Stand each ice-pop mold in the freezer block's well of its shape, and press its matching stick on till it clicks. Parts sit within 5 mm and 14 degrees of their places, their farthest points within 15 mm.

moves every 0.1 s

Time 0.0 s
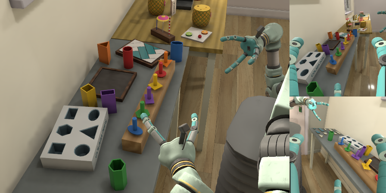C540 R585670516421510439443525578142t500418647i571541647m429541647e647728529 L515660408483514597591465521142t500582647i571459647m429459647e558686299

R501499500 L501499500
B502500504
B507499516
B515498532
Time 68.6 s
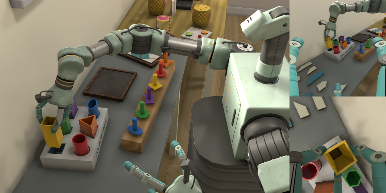C540 R419692446464589472458512590053t500465646i530517646m470517647e495644507 L504660375440514579571464560142t500582647i571459647m429459647e592687298

R502513500
hold
hold
hold
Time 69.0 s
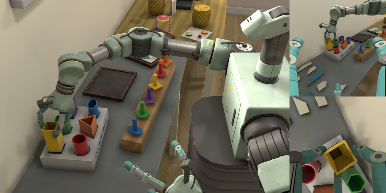C540 R419696446464589471456512589053t500465646i530517646m470517647e495646507 L504660375440514579571465560142t500582647i571459647m429459647e592687298

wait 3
R501499502m516488493
hold
hold
R502498501
hold
hold
R502502502500500501500
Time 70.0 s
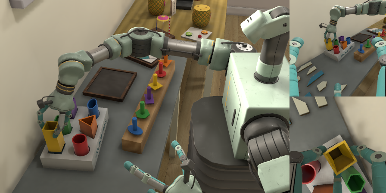C540 R419696446464589471456512589053t500465646i529517646m470517647e495646508 L504660375440514579571465560142t500582647i571459647m429459647e592687298

R501506502501500502500
R501512502
R501516501
R502522501
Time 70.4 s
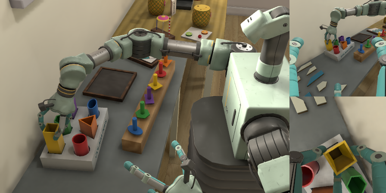C540 R419700446463589472456510589053t500465646i529517646m470517647e495648508 L504660375440514579571465560142t500582647i571459647m429459647e592687298

R502526501i487491496
R502524501
R502520501
R501511501
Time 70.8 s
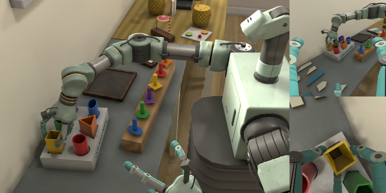C540 R419708446463589472456510589053t500465646i529517646m470517647e495654508 L504660375440514579571464560142t500582647i571459647m429459647e592687298

hold
hold
hold
Rt500507498i494495498m508494497
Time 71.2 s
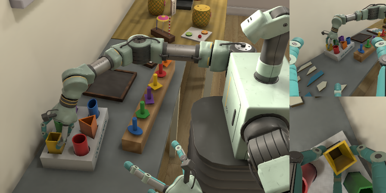C540 R419710446463589472456510589053t500465646i530517646m470517647e495655508 L504660375440514579571465560142t500582647i571459647m429459647e592687298

R502497501t500499500i499500500m500499500
R502496501t500498500i501501500m499501500
R501494501t500498500i502501500m498501500
R501489501t500497500i503502500m497502500
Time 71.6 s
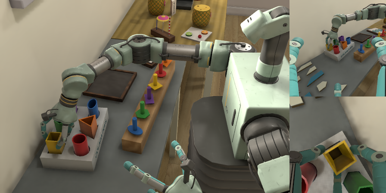C540 R419709446463589472456510589058t500462647i531518646m468518647e495654508 L504660375440514579571464560142t500582647i571459647m429459647e592687298

R501482501t500496500i505502500m496503500
R502467501499501500500i504502500
R505456503
R520456512497502498500
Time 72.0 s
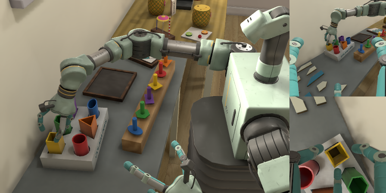C540 R419698447463588471457511590066t500459646i535520646m464520647e495649509 L504660375440514579571464560142t500582647i571459647m429459647e592687298

R537467522496503497500
R552480531496504496500
R558488535496504496500
R560492536496504495500
